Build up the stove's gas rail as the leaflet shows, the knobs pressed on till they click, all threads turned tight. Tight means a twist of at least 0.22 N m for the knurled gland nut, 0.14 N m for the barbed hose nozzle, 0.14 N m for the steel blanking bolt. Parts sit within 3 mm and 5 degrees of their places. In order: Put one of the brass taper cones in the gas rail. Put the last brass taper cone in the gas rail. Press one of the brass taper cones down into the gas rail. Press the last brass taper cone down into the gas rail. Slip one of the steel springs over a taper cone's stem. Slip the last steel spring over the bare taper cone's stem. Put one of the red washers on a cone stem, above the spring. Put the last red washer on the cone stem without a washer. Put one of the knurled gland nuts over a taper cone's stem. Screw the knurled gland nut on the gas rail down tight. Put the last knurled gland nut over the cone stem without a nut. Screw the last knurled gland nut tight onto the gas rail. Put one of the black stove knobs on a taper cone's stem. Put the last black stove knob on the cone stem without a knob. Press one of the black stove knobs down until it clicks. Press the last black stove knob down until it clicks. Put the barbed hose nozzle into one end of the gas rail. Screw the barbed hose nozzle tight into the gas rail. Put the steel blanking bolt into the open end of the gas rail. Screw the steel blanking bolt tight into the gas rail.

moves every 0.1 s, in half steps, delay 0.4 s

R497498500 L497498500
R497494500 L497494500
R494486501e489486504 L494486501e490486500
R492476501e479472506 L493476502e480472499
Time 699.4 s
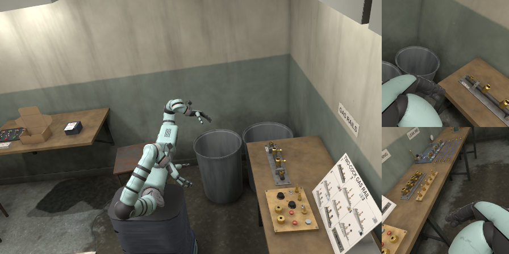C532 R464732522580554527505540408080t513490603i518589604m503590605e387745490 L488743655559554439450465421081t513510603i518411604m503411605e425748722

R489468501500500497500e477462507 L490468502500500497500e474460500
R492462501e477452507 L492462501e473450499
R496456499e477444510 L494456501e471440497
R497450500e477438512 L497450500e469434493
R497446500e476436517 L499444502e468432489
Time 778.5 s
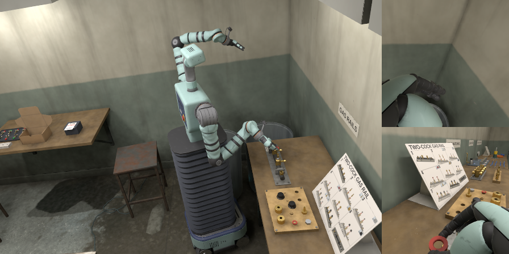C532 R588787625570572506508500400010t513523604i513554605m506538553e495789616 L564671756576553463480464409081t513510603i518411604m503411605e455649772

R501512521e514500496
hold
R498498499
hold
hold
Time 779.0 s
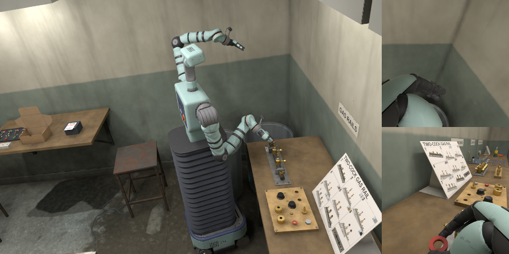C532 R589790644570571505508499400010t513523604i513554605m506538553e502788624 L564671756576553463480464409081t513510603i518411604m503411605e455649772

hold
hold
R498498496
R498498493
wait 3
R500504500
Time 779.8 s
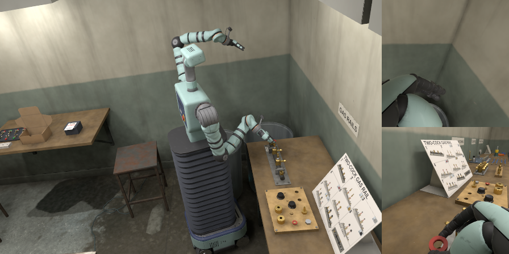C532 R589790645570572506509500400010t513523604i513554605m506538553e503788623 L564671756576553463480464409081t513510603i518411604m503411605e455650772

R499512502
R498514499
R498512499
R498512499
R500510497
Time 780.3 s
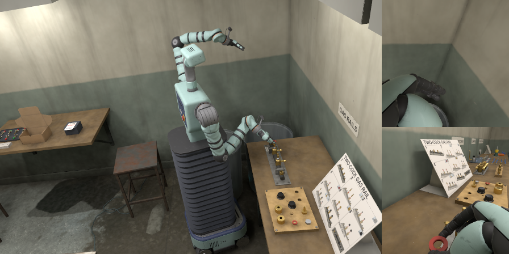C532 R589791644570572506509500400010t513523604i513554605m506538553e503788623 L564671756576553463480464409081t513510603i518411604m503411605e455650772

R500504497
hold
R498498499
hold
hold
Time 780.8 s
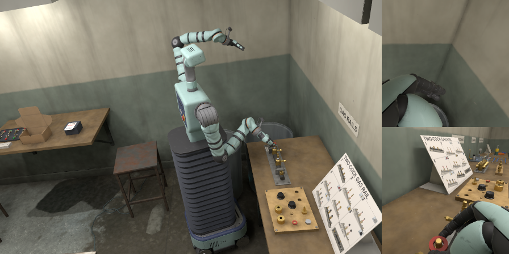C532 R589795644570572506509500400010t513523604i513554605m506538553e502788622 L564671756576553463480464409081t513510603i518411604m503411605e455650772

R498500499
R497504497
R497506497
R500508497
R500512497
R498516499t500508498i501492498
hold
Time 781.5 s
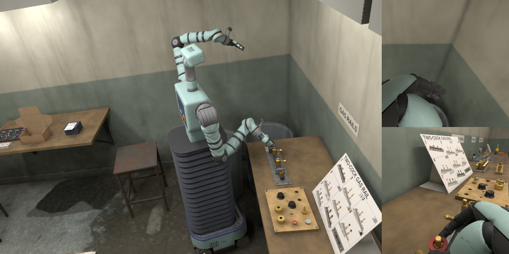C532 R589796644570572506509500400010t513523604i513554605m506538553e502788622 L564671756576553463480464409081t513510603i518411604m503411605e455650772

R500504500
Rt499507498i501492497
Ri501491497
Rt500505498i501493498
Rt500502500i500498500
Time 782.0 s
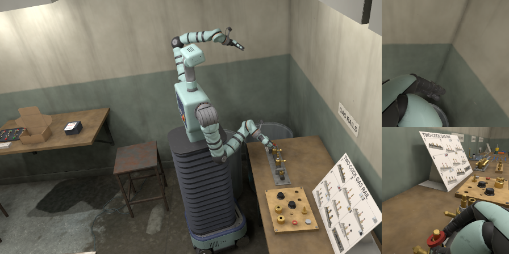C532 R589799644570571506509500400001t514529603i514549604m506538553e501788621 L563670756576553463480464409081t513510603i518411604m503411605e455650772

Rt500499500i500501500
Rt500499500i500502500
Rt500498500i500502500
Rt500497500i500503500
Rt500493500i500507500m500500501
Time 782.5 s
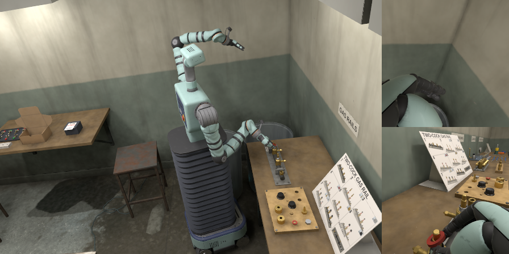C532 R589799644570571506509500400002t514529603i514549604m506538553e501788621 L563670756576553463480464409081t513510603i518411604m503411605e455650772

Rt498486501i499514501m500499505
Rt499489501i499514501m500500505
Rt499493501i499508501m499500505
Ri500502500m499500505
Ri500499500
